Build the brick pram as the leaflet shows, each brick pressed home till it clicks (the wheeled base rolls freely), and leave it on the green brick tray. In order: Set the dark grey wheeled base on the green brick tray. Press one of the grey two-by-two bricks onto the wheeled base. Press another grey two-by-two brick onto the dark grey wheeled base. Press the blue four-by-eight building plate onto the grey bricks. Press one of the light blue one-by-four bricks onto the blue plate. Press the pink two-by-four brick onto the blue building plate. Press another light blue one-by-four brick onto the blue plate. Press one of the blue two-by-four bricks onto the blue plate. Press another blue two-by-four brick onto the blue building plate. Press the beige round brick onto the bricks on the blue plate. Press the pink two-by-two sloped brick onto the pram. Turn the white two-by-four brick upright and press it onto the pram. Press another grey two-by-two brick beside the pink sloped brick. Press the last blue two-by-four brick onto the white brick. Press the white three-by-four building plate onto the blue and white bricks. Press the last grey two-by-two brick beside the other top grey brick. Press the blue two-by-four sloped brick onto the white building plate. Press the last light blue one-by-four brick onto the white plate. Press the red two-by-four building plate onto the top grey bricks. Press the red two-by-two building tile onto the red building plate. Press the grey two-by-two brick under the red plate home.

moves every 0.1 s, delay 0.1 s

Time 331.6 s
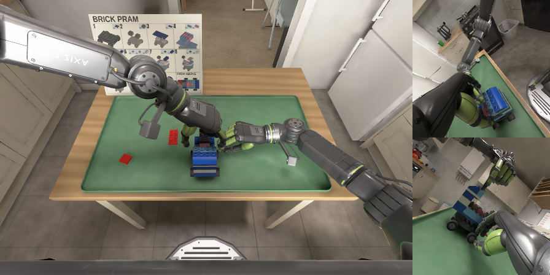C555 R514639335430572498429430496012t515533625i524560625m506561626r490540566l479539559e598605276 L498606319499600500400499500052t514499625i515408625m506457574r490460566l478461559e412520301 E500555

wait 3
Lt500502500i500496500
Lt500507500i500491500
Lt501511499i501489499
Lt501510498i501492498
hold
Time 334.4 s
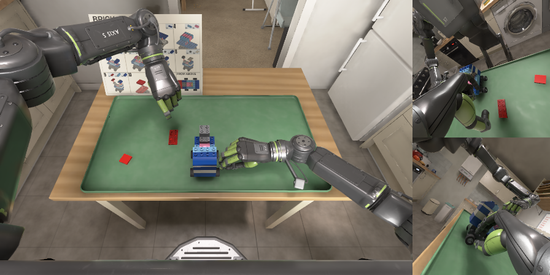C555 R515637318430572499428430498012t515533625i524560625m506561626r490540566l479539559e608603264 L466616352501600500468501595034t515487611i516419612m506457574r490460567l478461559e430553314 E500555

L501545499501522501500
L500533499501515501500
L500520499501508500500
L499509499
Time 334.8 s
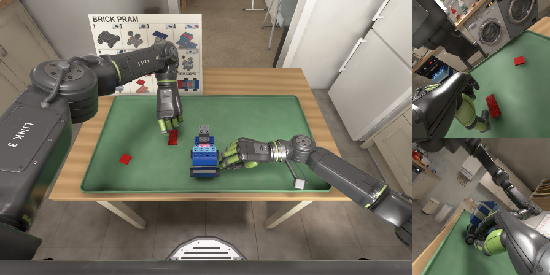C556 R515637318430572499428430498012t515533625i524560625m506561626r490540566l479539559e608603264 L466633352499600500495500600034t515487611i516419612m506457575r490460567l478461559e440562314 E500555

hold
hold
hold
hold
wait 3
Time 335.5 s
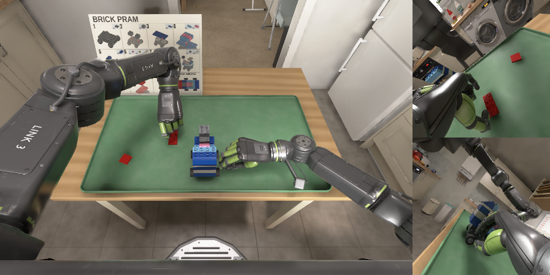C555 R515637318430572499428430498012t515533625i524560625m506561626r490540566l479539559e608603264 L466634353500600500497500600034t515487611i516419612m506457575r490460567l478461559e440563314 E500555

hold
L498499498
hold
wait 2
L499507498
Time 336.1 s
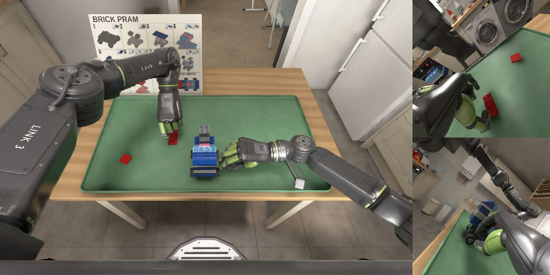C555 R515637318430572499428430498012t515533625i524560625m506561626r490540566l479539559e608603264 L466634352500600500497500600034t515487611i516419612m506457575r490460567l478461559e440562314 E500555

L499517498
L499525497
L499526498
L499520498
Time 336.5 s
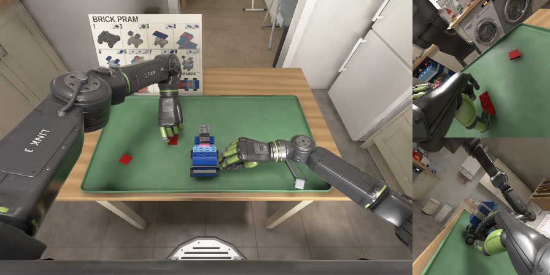C555 R515637318430572499428430498012t515533625i524560625m506561626r490540566l479539559e608603264 L466642352500600500497500600034t515487611i516419612m506457575r490460567l478461559e444569313 E500555

L499511499
L499504499
L499501498
hold
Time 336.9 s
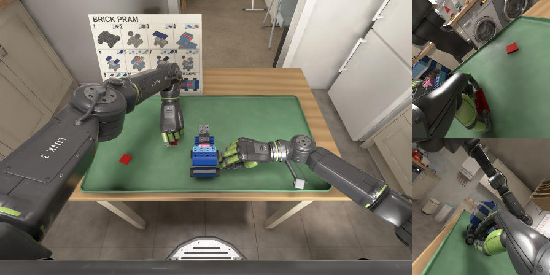C555 R515637318430572499428430498012t515533625i524560625m506561626r490540566l479539559e608603264 L466647353500600500497500600034t516487610i516419612m506457575r490460567l478461559e447572313 E500555

Li499500500
Lt500496497
hold
Lt500499500i500501500
Li501506499m500500499r500500499
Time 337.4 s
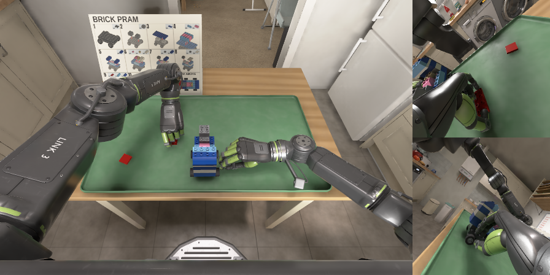C555 R515637318430572499428430498012t515533625i524560625m506561626r490540566l479539559e608603264 L466647352500600500497500600032t516485608i515417612m506457575r490460567l478461559e447572313 E500555

Lt499497502i501509499m500500497r500500497l501500498
R499499499 Lt500497501i501507499
R498500500500501500500 L499499498m500500497r500500497l501500497
R496502500 L499493498m500500497r500500497
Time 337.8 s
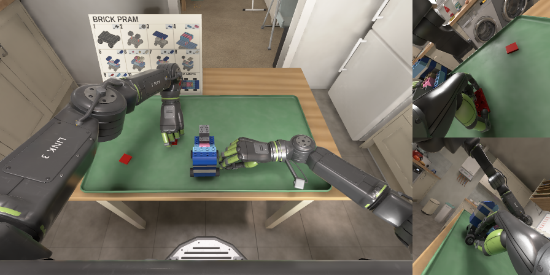C555 R515637318430572499428430498012t515533625i524560625m506561626r490540566l479539559e607604264 L466647353499600500497500600033t516486610i515419612m506457572r490460564l479460558e447572313 E500555

R494504500 L499485499500498500500m500500497l500500498
R494506499 L499471499500492500500
R495506498 L499460498500485500500t500494499i501506499m500500497r500499498l500499498
R497506498 L499454498500477500500
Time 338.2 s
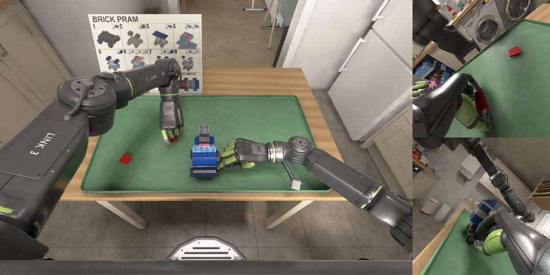C556 R513639318430571499429430498012t515533625i524560625m506561626r490540566l479539559e606605264 L466639352499600500488499599033t516486610i515420611m506457569r490460561l479460555e437564314 E500555

R499506499 L499455497499471499500t500493499i501507498m500500497r500499497l500499498e464471498
R499505499 L501458497499468499500e464474495
R499504499 L504461497500467500500m500499498r500499497l500499498e464477492
L512468495500467500500e468481490
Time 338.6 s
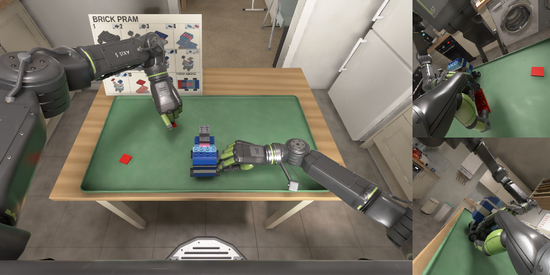C555 R512641319430571499429430498013t515533625i524561626m506560626r490540566l479539559e605606264 L466620352499600500448499585033t516486610i515420611m506457565r490459559l478459553e421552312 E500555

L520476493500466499500e473483490
L528486491500466499500t500492499i501507499m500499498r499499499l500500499e479486491
L533495488499466500500e484490492
Ri499497500 L537497487500467499500
